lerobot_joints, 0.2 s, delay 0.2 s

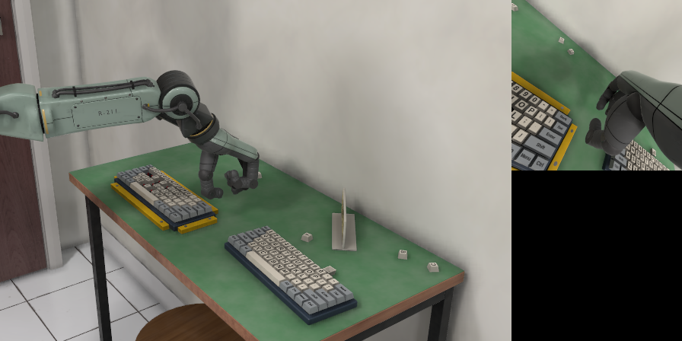R joints -14 -1 93 10 -60 -21, 535 161 58, -2 -5 -100, 85 53 -4, 11, tips 22 36 128, 23 78 131, 8 53 90, -13 48 80. Torso joints 786. Base. Camera 506 -1043 650, 6 91 -41, 100 -7 1
{"j1.pos": -14.1, "j2.pos": -0.5, "j3.pos": 93.4, "j4.pos": 9.8, "j5.pos": -59.6, "j6.pos": -20.9, "grip.pos": 9, "thumb_x.pos": 22.3, "thumb_y.pos": 35.6, "thumb_z.pos": 128.4, "index_x.pos": 23.4, "index_y.pos": 77.8, "index_z.pos": 130.7, "middle_x.pos": 7.9, "middle_y.pos": 52.8, "middle_z.pos": 89.8, "ring_x.pos": -13.4, "ring_y.pos": 48.2, "ring_z.pos": 79.7, "t1.pos": 786.2, "forward.pos": 0.0, "left.pos": 0.0, "turn_left.pos": 0.0}

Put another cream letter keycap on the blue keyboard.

{"j1.pos": -12.7, "j2.pos": 1.2, "j3.pos": 91.3, "j4.pos": -1.6, "j5.pos": -57.3, "j6.pos": -2.5, "grip.pos": 9, "thumb_x.pos": 22.4, "thumb_y.pos": 36.2, "thumb_z.pos": 128.4, "index_x.pos": 23.3, "index_y.pos": 77.9, "index_z.pos": 130.7, "middle_x.pos": 7.8, "middle_y.pos": 52.0, "middle_z.pos": 89.3, "ring_x.pos": -13.4, "ring_y.pos": 48.9, "ring_z.pos": 79.3, "t1.pos": 786.2, "forward.pos": -0.1, "left.pos": 0.0, "turn_left.pos": 0.0}
